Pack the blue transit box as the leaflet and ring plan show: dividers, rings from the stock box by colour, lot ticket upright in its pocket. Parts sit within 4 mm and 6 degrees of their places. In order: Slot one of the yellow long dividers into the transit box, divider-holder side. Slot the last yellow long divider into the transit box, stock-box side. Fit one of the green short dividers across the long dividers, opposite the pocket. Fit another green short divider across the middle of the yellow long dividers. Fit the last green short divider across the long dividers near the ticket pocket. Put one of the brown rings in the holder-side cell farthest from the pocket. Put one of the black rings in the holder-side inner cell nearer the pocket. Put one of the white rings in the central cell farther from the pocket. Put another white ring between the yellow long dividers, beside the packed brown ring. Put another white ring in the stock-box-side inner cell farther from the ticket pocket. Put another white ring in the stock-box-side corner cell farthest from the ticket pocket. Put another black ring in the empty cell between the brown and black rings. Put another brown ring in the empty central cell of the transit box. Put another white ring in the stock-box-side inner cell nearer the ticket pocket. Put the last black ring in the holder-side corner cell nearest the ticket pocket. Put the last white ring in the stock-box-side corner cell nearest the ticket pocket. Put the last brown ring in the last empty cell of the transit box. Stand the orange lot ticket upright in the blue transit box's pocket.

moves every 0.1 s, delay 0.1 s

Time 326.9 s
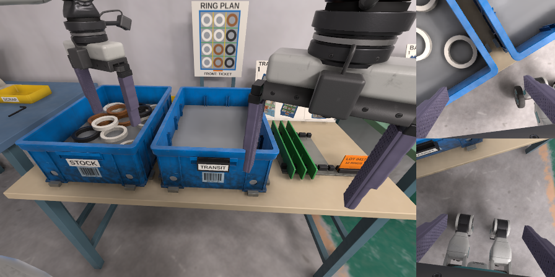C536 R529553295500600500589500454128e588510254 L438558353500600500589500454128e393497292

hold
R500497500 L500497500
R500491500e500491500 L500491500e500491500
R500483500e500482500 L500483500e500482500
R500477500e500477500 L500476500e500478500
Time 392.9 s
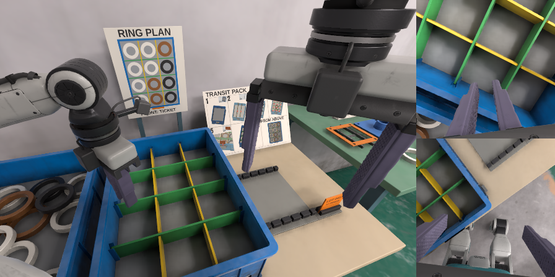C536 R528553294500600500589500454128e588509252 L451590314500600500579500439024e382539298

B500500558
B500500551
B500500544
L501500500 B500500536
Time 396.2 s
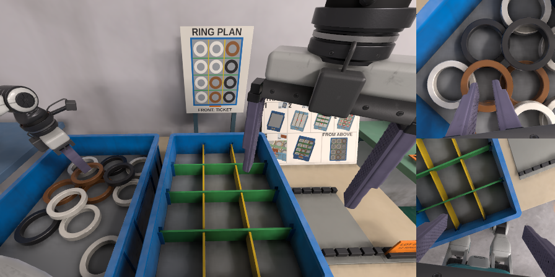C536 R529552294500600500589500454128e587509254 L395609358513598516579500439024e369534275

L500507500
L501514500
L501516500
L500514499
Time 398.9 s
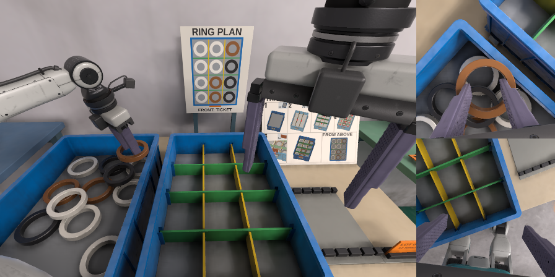C536 R529553294500600500589500454128e587509254 L439595364512598517579500439049e381541298

L552495508
L553500508
L553504508
L553506508
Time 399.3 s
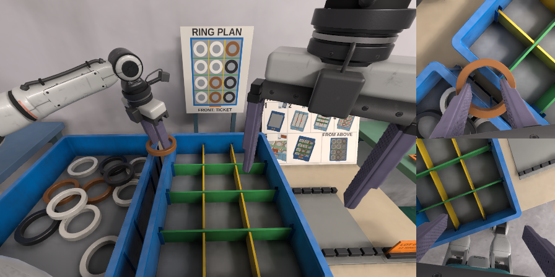C536 R529553294500600500589500454128e587509254 L461592368512598516579500439049e396543311

L552507507
L552508507
L552509508
L552509508e545500513
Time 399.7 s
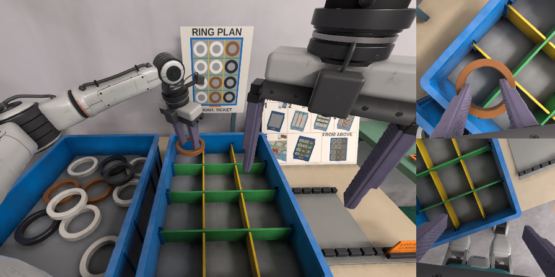C536 R529553294500600500589500454128e587509254 L485596371512598516579500439049e414546321

L552509508
L551509508
L552510507
L551509508
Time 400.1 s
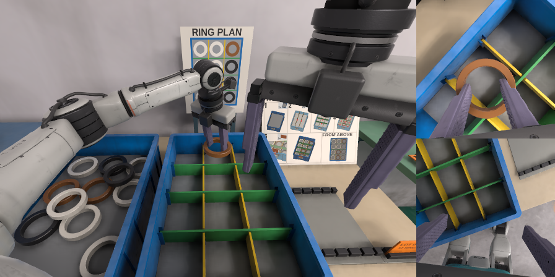C536 R529553294500600500589500454128e587509254 L507601375512598516579500439049e436546326

L550509508
L543507507502500500500
L532506505
L519503504
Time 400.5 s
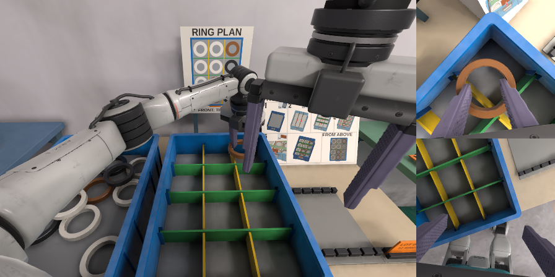C536 R529553294500600500589500454128e587509254 L528605378512598516579501439049e459546324

L507500502
L501499501
hold
hold
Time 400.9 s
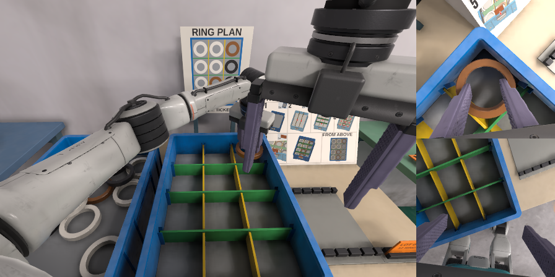C536 R529553294500600500589500454128e587509254 L534606379512598517579501439049e466546322

hold
L500507500
L500517501
L500525500499500499500
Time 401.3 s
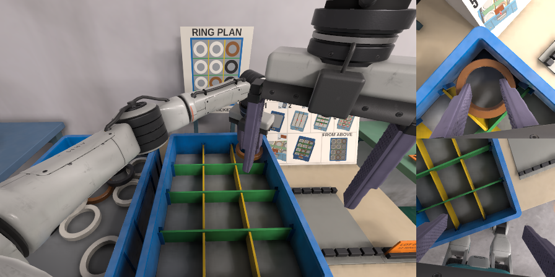C536 R529553294500600500589500454128e587509254 L534608379512598518579501439049e465546323

L500528500
L500524500
L500517500
L500508500
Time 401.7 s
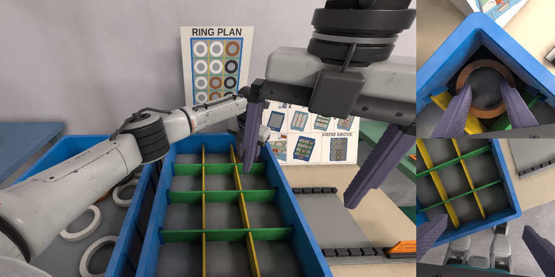C536 R529553294500600500589500454128e587509254 L534619379513598517580500439049e466552321

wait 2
R500500500500500500460 L500500500500500500490
R500500500500500500460 L500500500500500500490
R500500500500500500460 L500500500500500500490
L500500500500500500490
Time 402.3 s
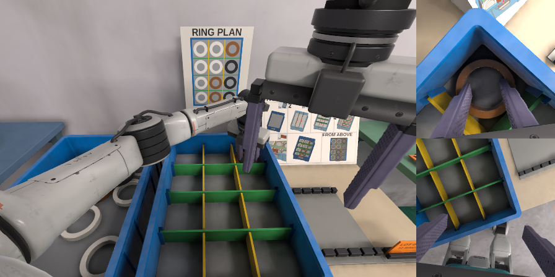C536 R529553294500600500589500454128e587509254 L534620379513598517580500439049e466553321

R500500500500500500460 L500500500500500500490
R500500500500500500460
R500500500500500500460
R500500500500500500478
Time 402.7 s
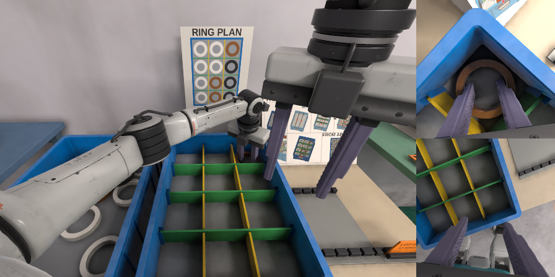C536 R529553294500600500589500454050e587509254 L534620379513598517580500439035e466553321

hold
hold
R505502497500502500500 L500494500
R515505492500506500500e515494487 L500483500e497489503
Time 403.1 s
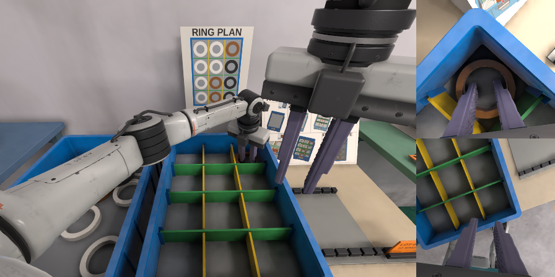C536 R529553294500600500589500454028e587509254 L534620379513598517579500439029e466553321

R527509486500510500500e525487474 L498473500
R537512480500513500500e533490466 L495467499
R543514477500516500500e537501464 L485468497499500500500
R545515476500517500500e536509464 L472471495498500501500
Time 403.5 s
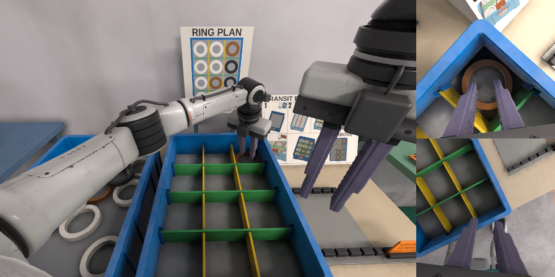C536 R540557289500600500582500442028e598506244 L533610379513598517579500439029e464548323

R545515476499517500500e534513463 L461475493
R545515476499517500500e530514461 L457474492498500502500
R545515476499517500500e527514459 L455477492497500502500
R546515476500517500500 L454482491497500502500
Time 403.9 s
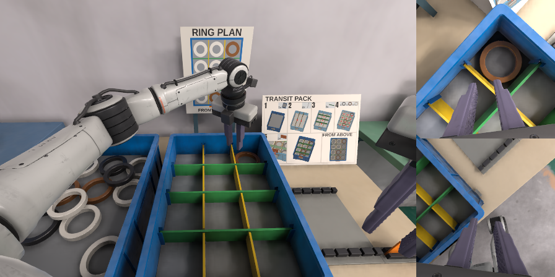C536 R559563278500600500564501423028e613511227 L518598376511598516580500439029e447544326

R545515477500516499500 L451489491497500502500
R545515476499516499500 L449495490497500502500
R545515476499517499500 L449500490496500502500
R546515476499517500500 L449501491496501502500
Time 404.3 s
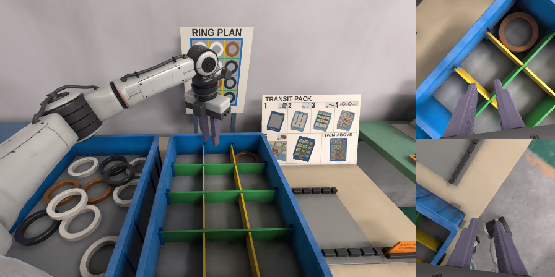C536 R579570268500600501543501410028e623519208 L497592372509599512580500439029e429543325

R546515476499517500500 L449501491497501502500
R545515476500517499500 L449501490497500502500
R545515476500517499500 L449501490497499502500e464496485
R545515477499516499500 L450500491497500502500
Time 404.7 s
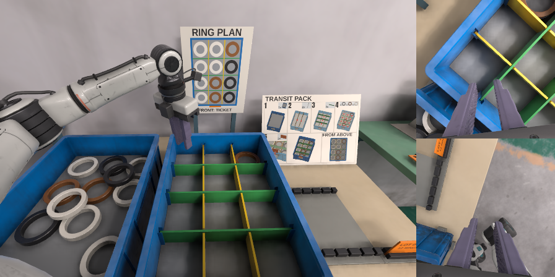C536 R599577257499600500517501402028e625528189 L474592368507599508579500439029e411544320

R545514477499516499500 L450500491497500502500
R544514477500516499500 L450501491497500502500
R538513480500514499500 L449501491497500502500
R528510485500511499500 L449500490497500502500
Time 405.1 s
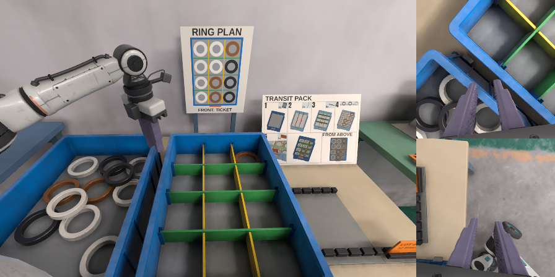C536 R617582248499600500496500400028e624534174 L455592364505600505579499439029e396543311

R517506492500507499500 L450500491498500502500
R507502497 L452500491498500502500
L459504492498500502500
L471509495498500502500
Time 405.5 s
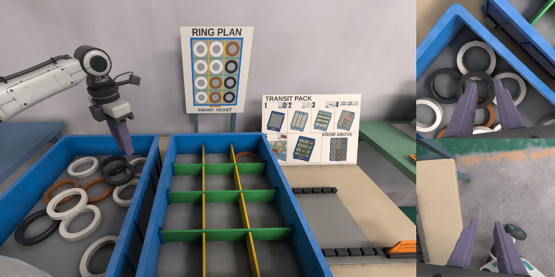C536 R628586243500600500481500402028e623536170 L430592360502600502579499439029e384541301

L483519497
L493532499
L499535500
L501529500
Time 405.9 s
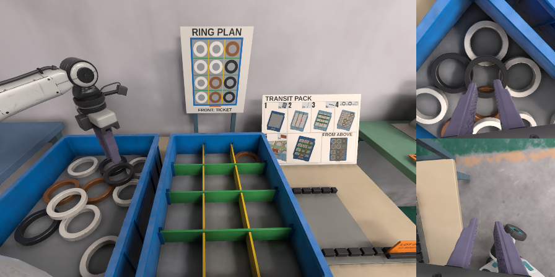C536 R628586243500600500482500402028e623536170 L422601358501600500579499439029e380541296

L501518500
L500508500
hold
hold
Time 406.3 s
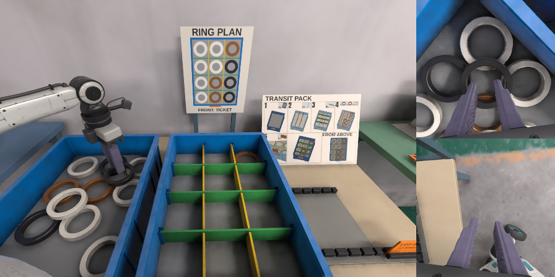C536 R628586243500600500482500402028e623536170 L422610358500600500579499439029e380542296

hold
L500506500
L500513500
L500516499
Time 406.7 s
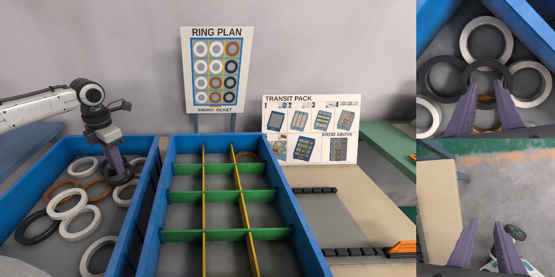C536 R628586243500600500482500402028e623536170 L422611358500600500579499439029e380542296

L500513499
L500507499
hold
hold
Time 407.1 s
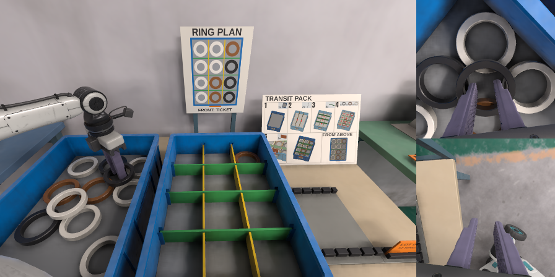C536 R628586243500600500482500402028e623536170 L422616357501600500579499439029e380543296

L500500500500500501523
hold
hold
hold
hold
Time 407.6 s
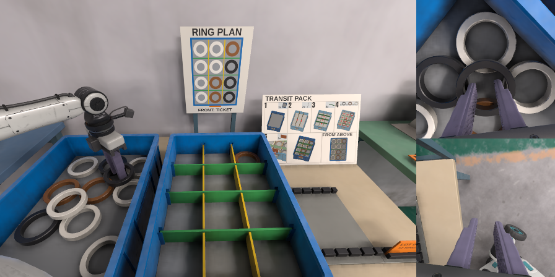C536 R628586243500600500482500402028e623536170 L422616357500600500579500439041e380543296

hold
L501498500
L502488500
L505475499
L514463495
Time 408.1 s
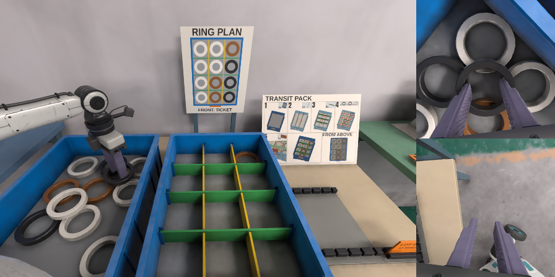C536 R628586243500600500482500402028e623536170 L422615357500600500579500439048e380543296

L524457492500499500500
L534460489e510496513
L541468487500500500500e514496517
L547481485
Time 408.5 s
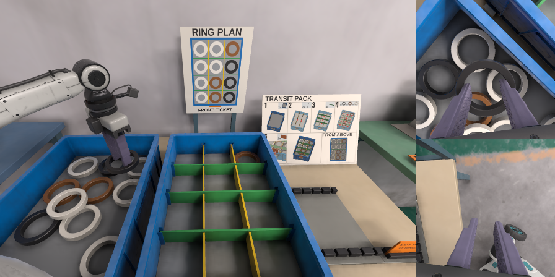C536 R628586243500600500482500402028e623536170 L430599355500600500580500440048e383541299

L551492484
L553498483
L553499483
L553500483e530501522
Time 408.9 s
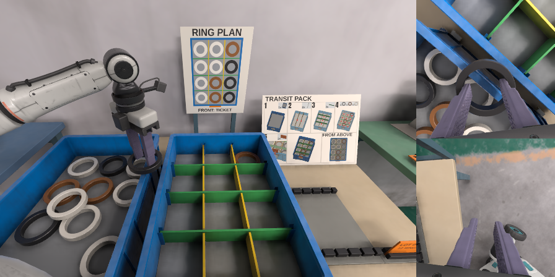C536 R628586243500600500482500402028e623536170 L451592348499600500580501439048e392543309

L553502483
L553504483
L553506483
L553508483
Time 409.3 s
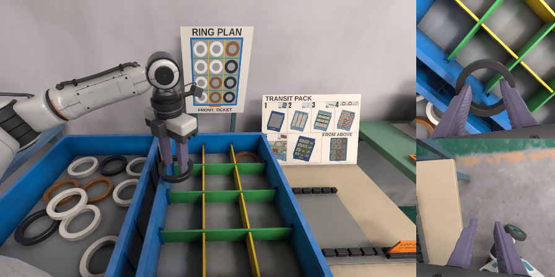C536 R628586243500600500482500402028e623536170 L477593340499600500580501439048e408543319

L552509483
L552510483
L552511484
L552512483500500499500e545503504
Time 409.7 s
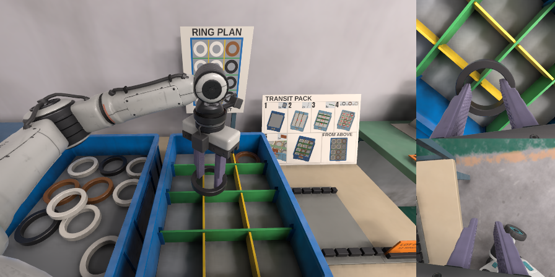C536 R628586243500600500482500402028e623536170 L500597333499600500580501439048e428546325

L551512483e545502501
L550511484e544502498
L548510485
L539508488
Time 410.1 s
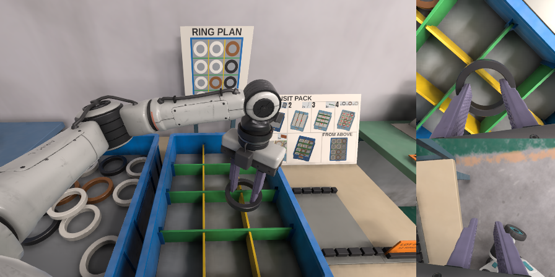C536 R628586243500600500482500402028e623536170 L523602326499600500580500440048e449547326

L527506491
L513503496
hold
hold
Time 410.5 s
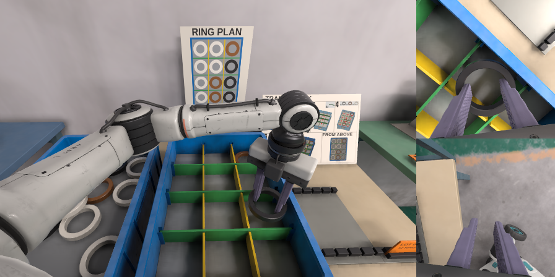C536 R628586243500600500482500402028e623536170 L535605322499600500580500440048e461548323

L500499500
L501499500500500499500
hold
hold
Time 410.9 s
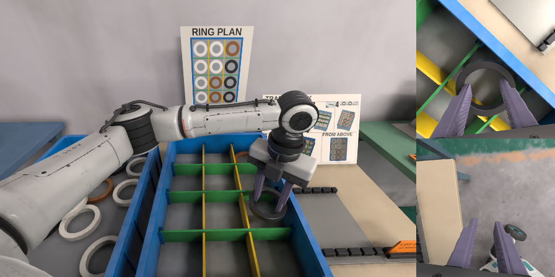C536 R628586243500600500482500402028e623536170 L535605322500600500580500440048e461548324

hold
L499509500
L499518500
L500526499500501500500
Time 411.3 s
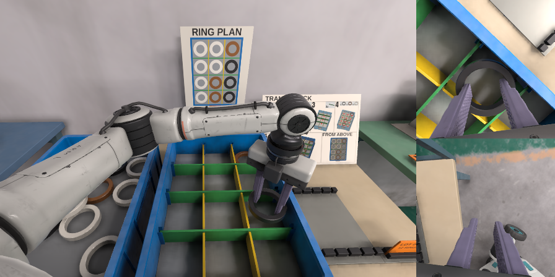C536 R628586243500600500482500402028e623536170 L535606322501600500580499440048e461549324

L501529500
L500525500
L500517500
L500509500
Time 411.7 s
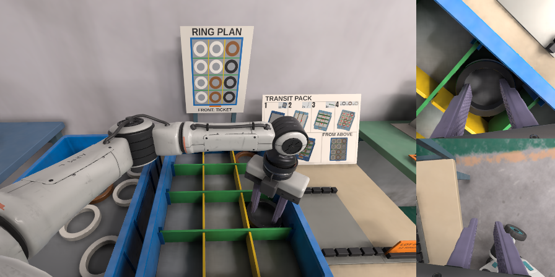C536 R628586243500600500482500402028e623536170 L535619322501600500579499439048e460555323

hold
hold
L500500500500500499490
L500500500500500499490
L500501500500500500490
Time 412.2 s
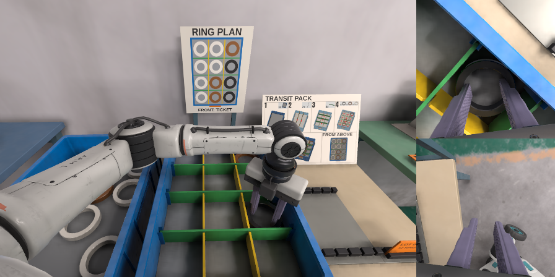C536 R628586243500600500482500402028e623536170 L535620322501600500579500439048e460556322

hold
hold
L500500500500500499490
hold
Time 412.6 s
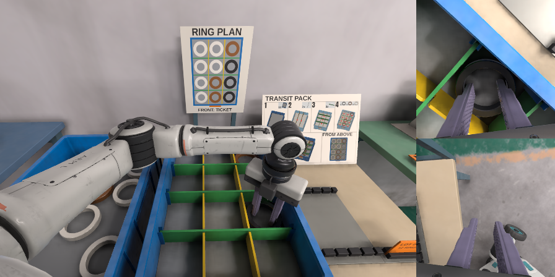C536 R628586243500600500482500402028e623536170 L535620322501600500579499439038e460556322

hold
hold
hold
L500498500
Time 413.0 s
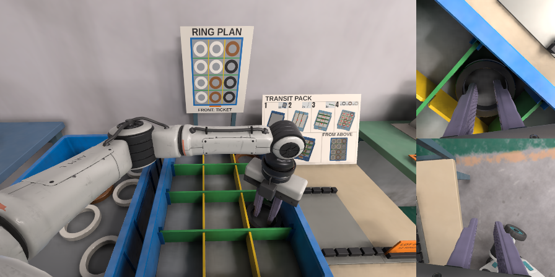C536 R628586243500600500482500402028e623536170 L536620322502600500579499439028e460556322

L500488500
L499477500
L496471500
L491471500e495485504
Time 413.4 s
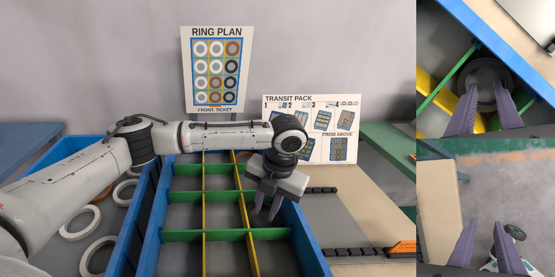C536 R628586243500600500482500402028e623536170 L535615322502600500579499439028e460554323

L478478501e481487506
L464485502
L454487504
L450487504
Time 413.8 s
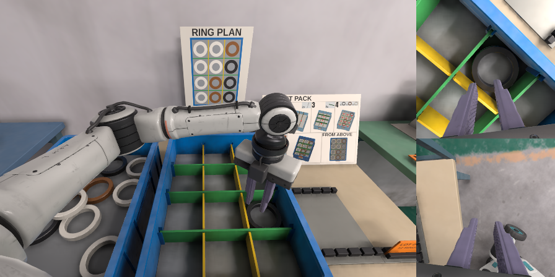C536 R627586243500600500482500402028e622536170 L528606322502600500579499439028e451550325

L449487503
L448488502
L448489503
L448490504
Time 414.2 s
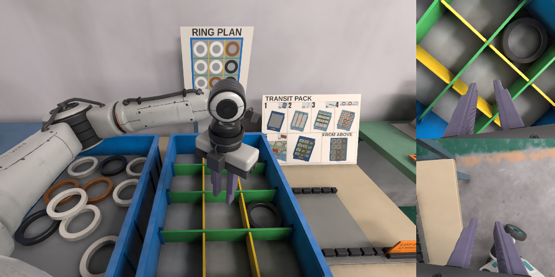C536 R628586243500600500482500402028e623536170 L504599323502600501579499439028e429548325

L448492503
L448494503e453492481
L447496503e452491476
L447497503e454492472
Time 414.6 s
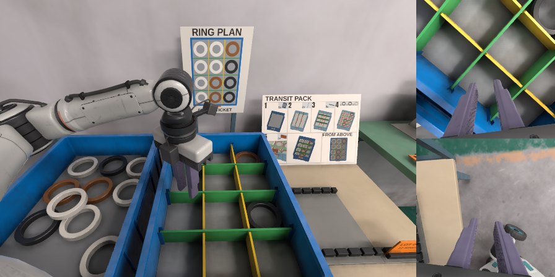C536 R628586243500600500482500402028e623536170 L481596325502600500579499439028e407546318

L447500503e456492468
L448501504500500501500
L448503504
L448505503
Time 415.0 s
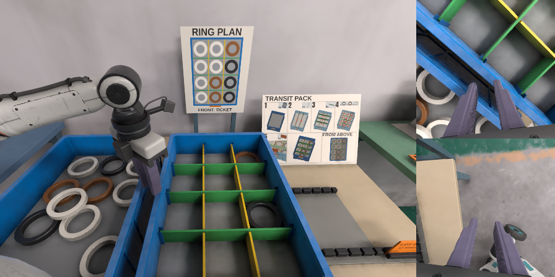C536 R628586243500600500482500402028e623536170 L458595326502600500579499439028e387542303

L448508503
L448510504
L448512504
L449513503500500501500
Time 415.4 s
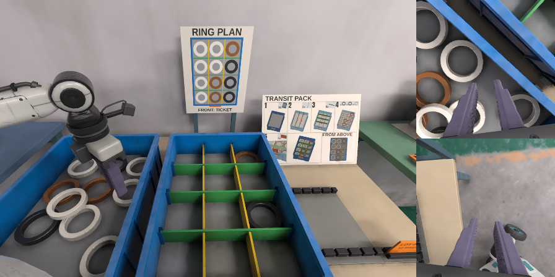C536 R628586243500600500482500402028e623536170 L438598327502600500579499439028e373537284

L450514503
L450515503e492492471
L451515503e493495473
L454514503
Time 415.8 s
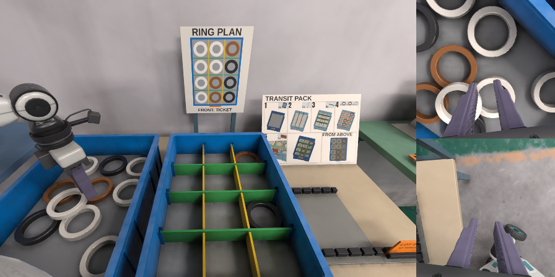C536 R628586243500600500482500402028e623536170 L413605329501600500579499439028e367532269

L463511502
L475507501
L487503501
hold
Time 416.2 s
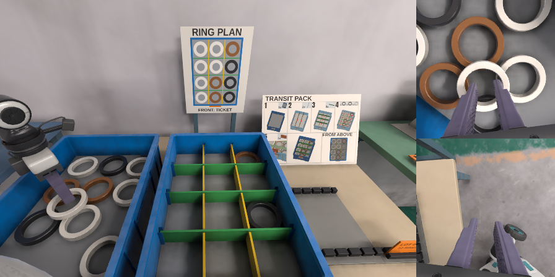C536 R628586243500600500482500402028e623536170 L398609329501600500579499439028e366530262

hold
hold
hold
hold
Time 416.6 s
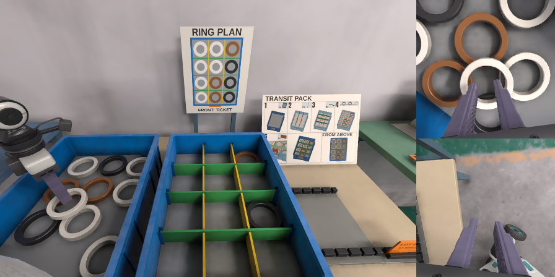C536 R628586243500600500482500402028e623536170 L396610329501600500579499439028e366530261

L501500500
hold
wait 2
L500507500
L500513499500499501500
